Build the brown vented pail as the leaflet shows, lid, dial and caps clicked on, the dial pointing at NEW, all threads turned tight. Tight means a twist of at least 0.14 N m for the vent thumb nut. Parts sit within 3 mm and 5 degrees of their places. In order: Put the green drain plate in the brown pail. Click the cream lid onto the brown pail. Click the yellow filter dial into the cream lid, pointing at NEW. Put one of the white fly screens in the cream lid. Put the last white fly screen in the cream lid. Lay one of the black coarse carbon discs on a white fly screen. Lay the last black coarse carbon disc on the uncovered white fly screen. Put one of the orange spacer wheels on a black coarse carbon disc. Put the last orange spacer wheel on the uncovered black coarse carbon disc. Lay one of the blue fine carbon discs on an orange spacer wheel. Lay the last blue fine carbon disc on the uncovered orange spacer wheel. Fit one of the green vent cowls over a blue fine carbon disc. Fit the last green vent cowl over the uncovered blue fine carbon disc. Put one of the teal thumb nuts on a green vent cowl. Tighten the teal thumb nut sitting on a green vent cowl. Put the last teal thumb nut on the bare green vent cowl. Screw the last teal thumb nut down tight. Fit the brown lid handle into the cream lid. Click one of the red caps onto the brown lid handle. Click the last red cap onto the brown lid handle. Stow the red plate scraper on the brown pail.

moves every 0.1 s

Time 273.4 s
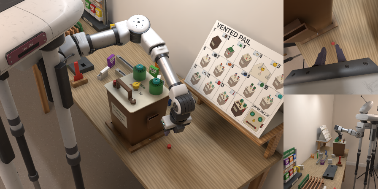C541 R533753483486595529591500542031e497662535

R501516508
R500511503
R500507500
R500504499
hold
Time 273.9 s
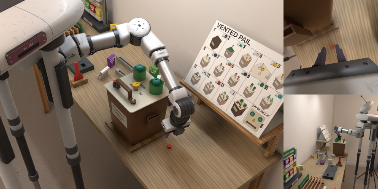C541 R533759485486595529590500544031e497665535

hold
R500500500
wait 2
Re501493496
Re502476487
R500500500e503466478
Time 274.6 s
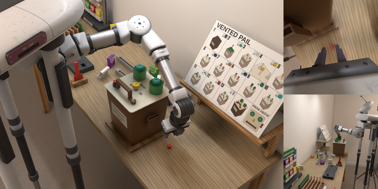C541 R533759485486595529590500544031e498661533

Re502465474
Re501468473
Re500470471
Re498471470
Re497475470
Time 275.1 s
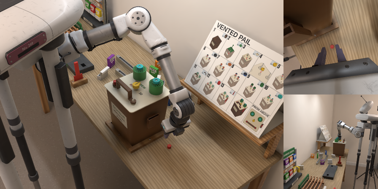C541 R533759485486595529590500544031e498643518

Re497480471
Re498488480
hold
hold
R500502500
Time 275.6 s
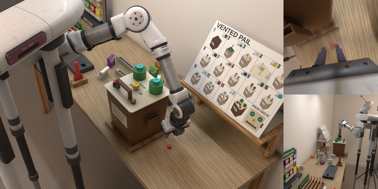C541 R533759485486595529590500544031e497638509

R500511501e504511504
R500522502e508523509
R500533502e510533512
R500537501e510540514
R500530500e507535513
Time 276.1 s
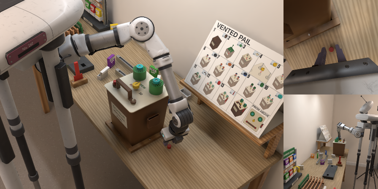C541 R533773485485594529590500544031e501651514

R500520500500500500500e504526510
R500510500e502514505
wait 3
R500500500500500500469
hold
hold
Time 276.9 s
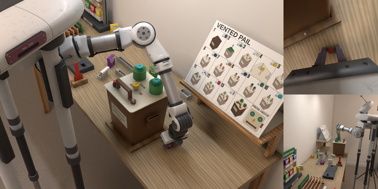C541 R533777485485594529590500544031e502658517

hold
hold
hold
hold
hold
R500491500e498498508
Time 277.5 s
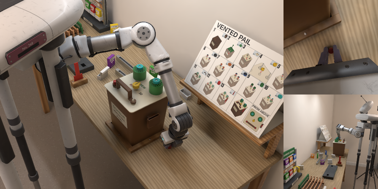C541 R533777485485594529590500544017e502658517

R500480500e496497516
R500466500e493494524
R499456499e491492527
R496448497e490486523
R492445494500499501500e489482519
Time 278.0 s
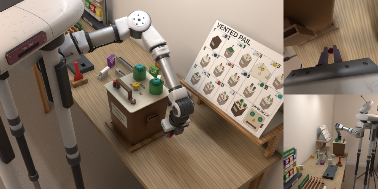C541 R532755484486595529590500544017e498653528

R486445488500498501500e490478511
R479448484500497501500e491483510
R475449484501497500500e491487512
R473449486500496500500e491490512
R473449489500495501500e492495514
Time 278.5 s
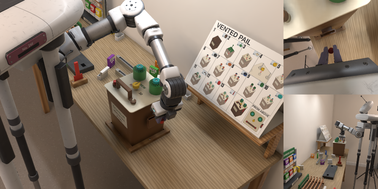C541 R520727476485595528587499549017e492644535

R474448493500495501500e491492513
R474447498500496501500
R472449502500496501500e485482513
R471455509501495501500e485491519
R470464517501495501500e481491523
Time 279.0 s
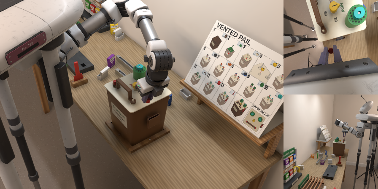C541 R505700478482595527583499556017e485638544

R470478525500495501500
R471492528500496501500
R478505524500497501500
R487514516
R494515508
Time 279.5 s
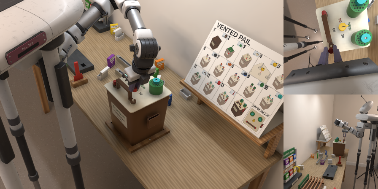C541 R494700489480595526580500561017e474636556

R498511502
R500507500
R500504500
R500502500
R500501500
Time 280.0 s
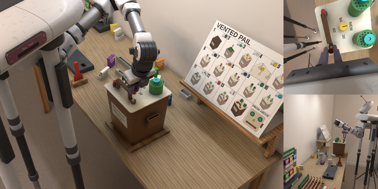C541 R494703489480595526580500561017e474637557

hold
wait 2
R499504501
R498509501
R498514501
R498516501
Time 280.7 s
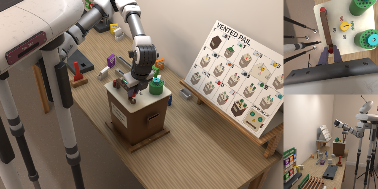C541 R493707489480594526580500561017e475639557

R499513500
R500509500
R500506500
R500505500
R500505500
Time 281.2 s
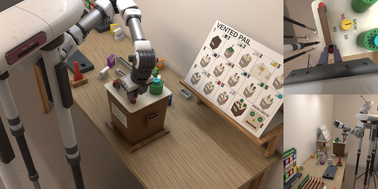C541 R493712489480595526580500561017e476641558

R500505500
R500503500
hold
hold
R500504500
R500507500
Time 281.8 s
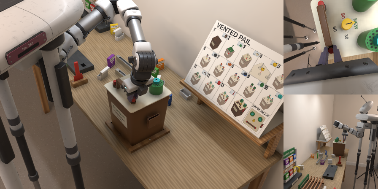C541 R493713489480595526580500561017e476642558

R500508500
R499511501
R500511501
R500512501
hold
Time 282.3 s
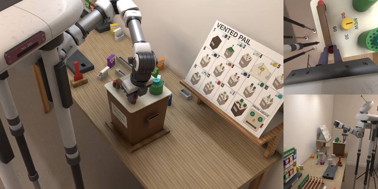C541 R493714489480594526580500561017e476642557

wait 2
R500508500
R500505500
R500502500
R500500500
hold
R500499500
hold
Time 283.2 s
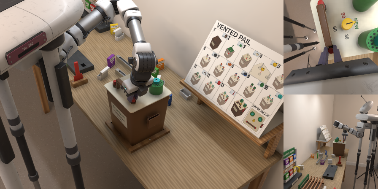C541 R493714489480595526580500561017e476642557

hold
R500499499500500500511
hold
hold
hold
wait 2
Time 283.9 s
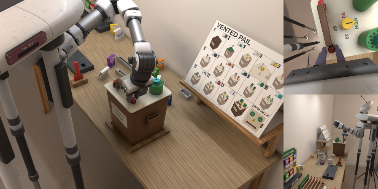C541 R493713489480595526580500561028e476642557

R500495501
R500486501
R500476501
R500468503500499500500
R497469510500497500500
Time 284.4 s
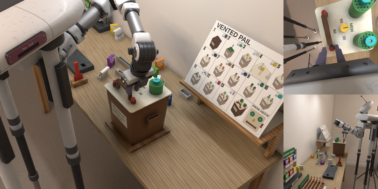C541 R492702490480595526579500561028e473637558

R494475519499495499500
R489484532499492499500
R484493545498488499500
R480499552498485498500
R478502554498482497500e434513538
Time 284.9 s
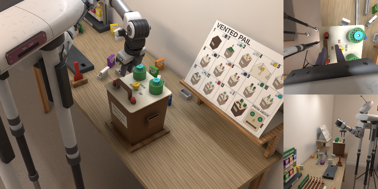C541 R484696512479596518564500576028e451636573

R476502553498480497503e429516533
R474502553498479497500
R472505552498478496500
R470509550498477496500
R470514548499476496500e422515500
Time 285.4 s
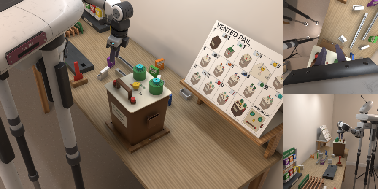C541 R468699539481598505528500596031e409646585

R469519546499476496500e422504488
R468522545500477495503e425507482
R466522543500477495500
R465523542500477495500
R464523541501478496500
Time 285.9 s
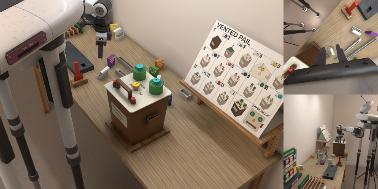C541 R450711562490599498485501599034e370653576

R462523540502479496500
R460523539502479496500
R459523537502480496503
R458522536502482497500
R458522534502484497500
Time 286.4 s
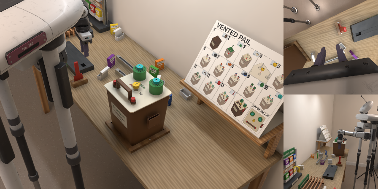C541 R427724582498600498450500587034e345664557

R460522531502486498500
R468522524502490499500
R480522514501494499500e491515487
R490520507e496514494
R497515503
